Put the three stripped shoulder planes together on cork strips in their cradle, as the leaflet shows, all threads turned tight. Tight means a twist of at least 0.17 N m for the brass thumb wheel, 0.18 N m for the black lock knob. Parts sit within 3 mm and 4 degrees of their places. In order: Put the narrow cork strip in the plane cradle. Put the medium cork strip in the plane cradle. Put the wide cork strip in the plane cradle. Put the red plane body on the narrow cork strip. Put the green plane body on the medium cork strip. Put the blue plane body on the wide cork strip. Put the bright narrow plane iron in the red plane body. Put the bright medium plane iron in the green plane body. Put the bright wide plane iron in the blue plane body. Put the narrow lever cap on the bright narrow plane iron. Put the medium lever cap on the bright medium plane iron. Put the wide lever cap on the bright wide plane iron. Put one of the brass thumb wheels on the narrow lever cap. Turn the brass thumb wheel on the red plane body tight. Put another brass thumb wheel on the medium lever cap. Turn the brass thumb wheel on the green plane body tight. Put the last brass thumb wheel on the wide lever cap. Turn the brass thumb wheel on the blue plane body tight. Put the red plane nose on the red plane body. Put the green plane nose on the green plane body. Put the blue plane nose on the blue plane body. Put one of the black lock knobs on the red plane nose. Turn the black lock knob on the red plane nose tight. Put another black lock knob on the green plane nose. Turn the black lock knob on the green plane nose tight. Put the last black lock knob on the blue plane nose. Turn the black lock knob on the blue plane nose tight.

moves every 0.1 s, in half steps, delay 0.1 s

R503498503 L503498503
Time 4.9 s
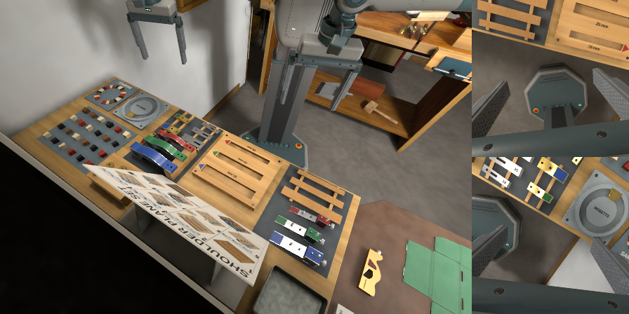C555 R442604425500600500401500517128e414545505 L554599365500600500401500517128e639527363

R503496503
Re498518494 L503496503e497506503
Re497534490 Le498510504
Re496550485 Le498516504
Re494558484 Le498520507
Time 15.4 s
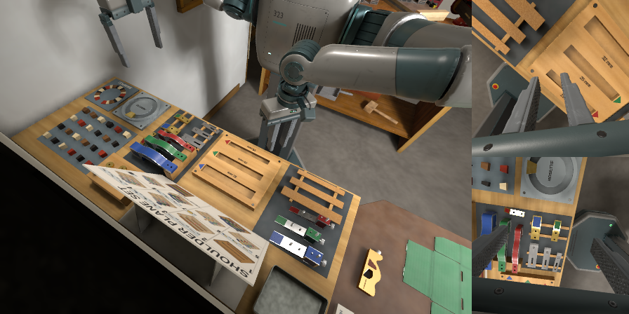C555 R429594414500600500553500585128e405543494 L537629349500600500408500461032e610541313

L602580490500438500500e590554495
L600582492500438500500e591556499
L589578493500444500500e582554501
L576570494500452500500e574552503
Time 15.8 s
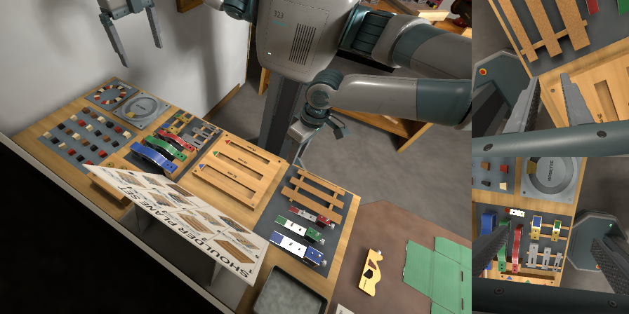C555 R430594414500600500553500585128e405543493 L554643347500600500429500430032e626550312

L557558494500466500500e554544505
L541548496500476500500
L526534499500486500500
L514524501500492500500
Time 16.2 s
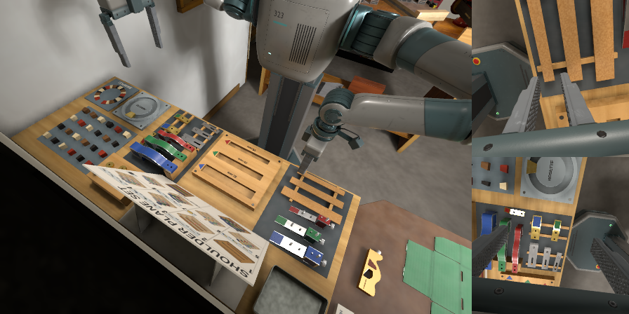C555 R430594414500600500553500585128e405543493 L564653346500600500445500417032e637558313

L506512500
hold
hold
hold
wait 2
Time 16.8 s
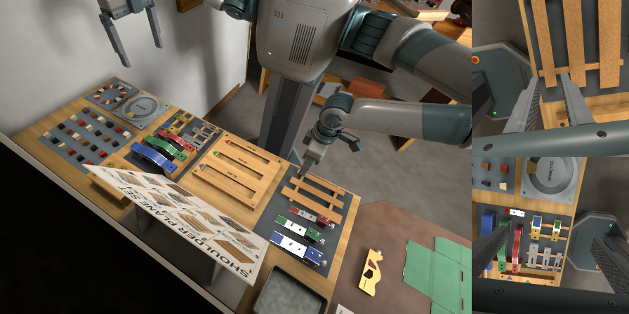C555 R430594414500600500553500585128e405543493 L565655346500600500446500416032e639561313

hold
L503498503
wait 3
L503506500
L503514500500498500500
L503524500
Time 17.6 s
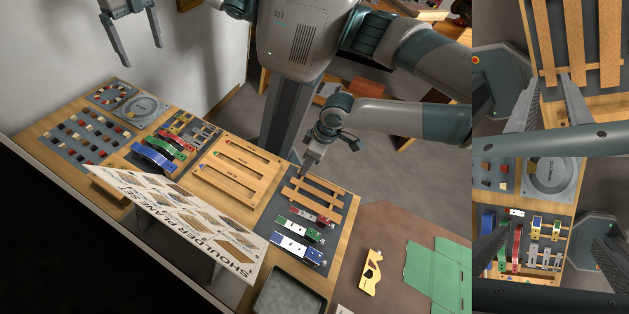C555 R430594414500600500553500585128e405543493 L565655346500600500446500416032e639561313

L503526500
L503524500
L503518500
L501510502
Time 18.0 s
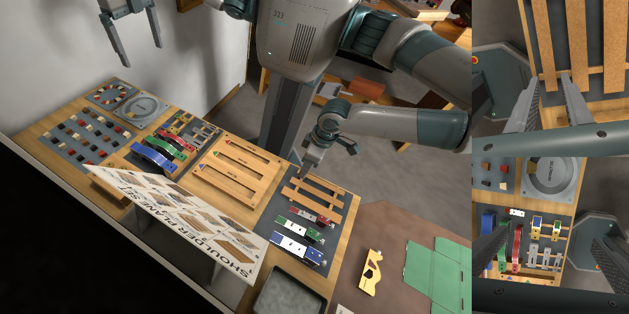C555 R430594414500600500553500585128e405543493 L565660346500600500447500415032e638564313

hold
hold
hold
L501498502500500500468
hold
